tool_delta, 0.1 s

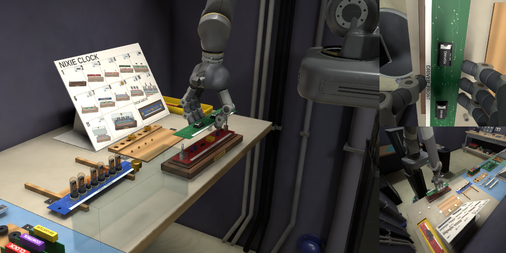R 66 421 1143, -3 100 2, -85 -4 53, 50, tips 0 -38 176, 30 36 178, 0 36 178, -30 36 178. Base. Camera 541, 1 36 93, 100 -3 0

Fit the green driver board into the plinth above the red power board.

R508496514500500500486t500519495i500489498m500489498r500489498 B500500500
